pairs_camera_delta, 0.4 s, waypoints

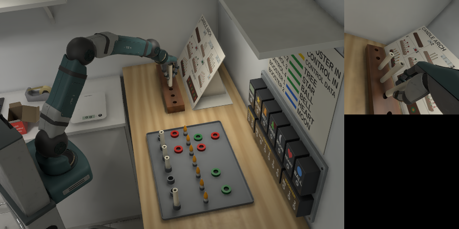R -9 -181 1807, 7 77 64, 66 -52 55, 13, tips 15 31 124, 24 59 125, 6 59 126. Base. Camera 1131, -7 -77 -64

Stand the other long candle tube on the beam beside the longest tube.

position x=+2 y=+11 z=+8 rotation rx=+0.1 ry=+0.2 rz=+0.0 grip=-2 thumb thumb_x=+0 thumb_y=+1 thumb_z=+0 index index_x=+0 index_y=-2 index_z=+0 middle middle_x=+0 middle_y=-1 middle_z=+0 | base forward=+0 left=+0 turn_left=+0.0
